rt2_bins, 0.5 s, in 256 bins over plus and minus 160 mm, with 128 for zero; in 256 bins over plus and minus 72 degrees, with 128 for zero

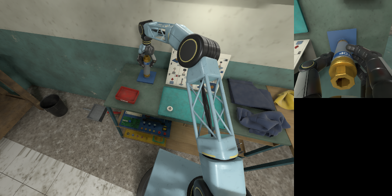R 764 539 151, 0 0 -100, 1 100 0, 51, tips 0 -38 175, 30 16 174, 0 36 178, -30 23 177. Camera 8 231 792, 55 22 -81, 37 -93 0

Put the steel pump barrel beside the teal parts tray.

0 129 127 128 128 128 212 195 128 128 128 128 128 128 128 128 128 128 128 128
